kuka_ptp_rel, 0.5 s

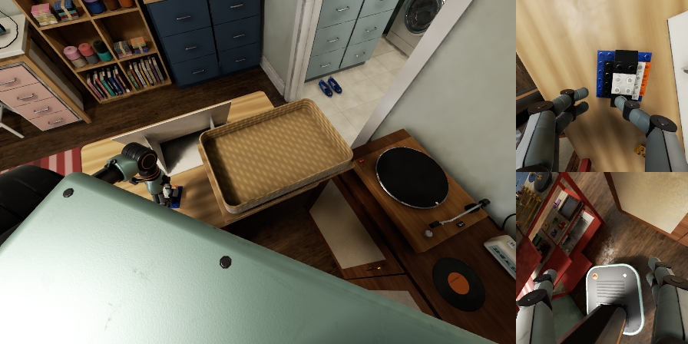R joints -42 2 81 69 -22 36, 170 -175 765, 48 34 -81, 0 -92 -39, 126, tips 0 -75 146, 12 74 147, -12 74 147. L joints -26 49 99 49 -77 -151, 265 452 912, -12 -5 -99, 92 38 -13, 37, tips 0 27 145, 12 -27 147, -12 -27 147. Torso joints 926. Base. Camera 110 24 1669, 44 18 -88, 37 -93 0

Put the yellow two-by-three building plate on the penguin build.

R: PTP_REL {A1 0.02, A2 0.03, A3 -0.09, A4 0.22, A5 0.01, A6 -0.19}
L: PTP_REL {A1 -2.07, A2 4.06, A3 3.37, A4 2.99, A5 0.51, A6 3.12}
L: GRIP(38.5)
L: SET_thumb({thumb_x 0.0, thumb_y -1.9, thumb_z -0.9})
